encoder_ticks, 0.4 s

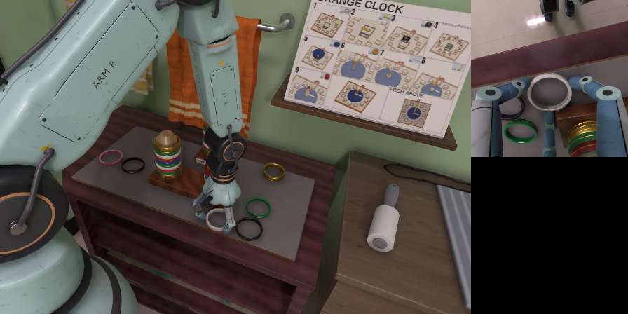R joints 23 37 126 17 11 -87, 331 -155 786, 0 0 -100, 67 74 0, 70, tips 0 -42 147, 38 22 146, -38 21 146. Torso joints 281. Base. Camera -165 -337 1411, 75 24 -62, 36 -93 8
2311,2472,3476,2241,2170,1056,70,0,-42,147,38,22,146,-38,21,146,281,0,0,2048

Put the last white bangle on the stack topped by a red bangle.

2311,2364,3503,2159,2249,1140,53,0,-35,145,25,15,144,-26,15,144,281,0,0,2048
